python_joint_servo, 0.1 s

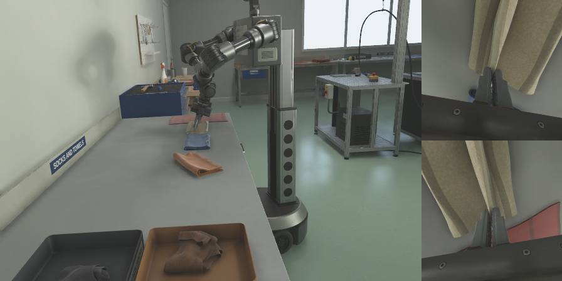R joints 78 -8 -124 100 -73 -35 127, 423 -38 870, 35 -9 -93, 90 -22 36, 4. L joints 75 25 -117 109 -50 -43 61, 470 154 868, 35 -9 -93, -90 22 -36, 4. Torso joints 868. Base. Camera 808 2064 1321, -21 -94 -27, -97 23 -5
right.servo_j([1.357, -0.131, -2.170, 1.753, -1.274, -0.617, 2.214])
right.gripper.move(0.004)
left.servo_j([1.301, 0.438, -2.045, 1.895, -0.879, -0.749, 1.060])
left.gripper.move(0.004)
torso.move(0.868)
base.move(0.000, 0.000, 0.000)

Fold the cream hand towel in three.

right.servo_j([1.319, -0.169, -2.203, 1.744, -1.306, -0.672, 2.279])
left.servo_j([1.262, 0.457, -2.063, 1.918, -0.816, -0.832, 1.019])
left.gripper.move(0.000)
